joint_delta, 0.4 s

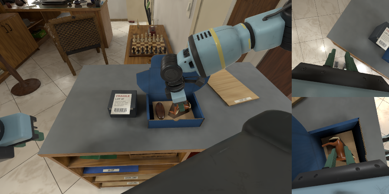R joints -43 137 44 111 96 -78 -7, 425 -320 924, -14 -31 -94, -92 40 0, 26. L joints 96 43 -61 137 -109 110 82, 409 173 1056, 40 0 -92, -1 -100 -1, 30. Torso joints 451. Base. Head -24 47. Camera 160 -33 1365, 62 -28 -73, -41 -91 0

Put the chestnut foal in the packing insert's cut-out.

R490503496497493509503494 B500500500
